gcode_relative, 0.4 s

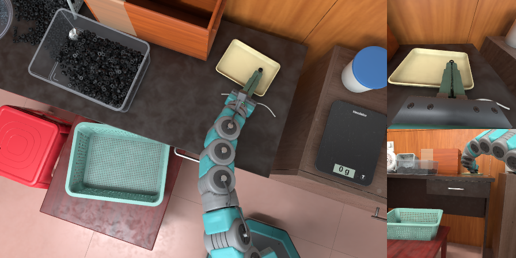R 728 -264 793, 49 -79 -37, -85 -53 0, 2. Camera 555 32 1782, 11 -5 -99, -45 -89 -1

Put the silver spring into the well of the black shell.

G91 G1 X-3.5 Y5.5 Z-0.2 A6.7 B4.2 C0.3 S5.7
